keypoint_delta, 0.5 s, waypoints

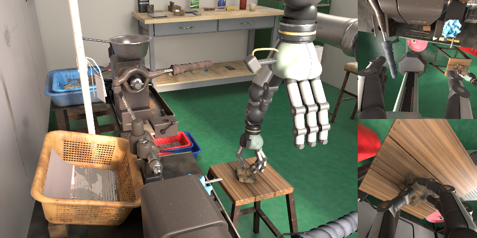R 272 747 1117, -6 99 -13, 90 0 -43, 51, tips 0 -15 145, 23 10 146, 0 53 147, -23 27 147. L 193 261 544, 0 100 0, -31 0 95, 126, tips 0 76 145, 23 -74 147, 0 -74 147, -23 -74 147. Camera 1342, -1 43 90, 100 2 0

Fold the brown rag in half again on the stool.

R500500500475500512524500488t500474501i500490494m500501500r500498500 L500500500500500500500500500
